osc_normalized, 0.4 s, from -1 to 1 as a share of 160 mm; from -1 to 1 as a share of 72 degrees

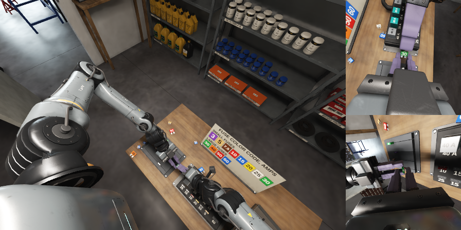R 291 121 137, -14 69 -71, 14 -70 -71, 17. L 284 158 113, 14 -69 -71, -98 -19 0, 18. Base. Camera 196 55 893, 26 40 -88, 84 -55 0

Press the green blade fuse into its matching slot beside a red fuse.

[-0.013, 0.064, -0.064, 0.000, 0.000, 0.000, 0.64, 0.000, 0.000, 0.000, 0.000, 0.000, 0.000, 0.81, 0.000, 0.000, 0.000]
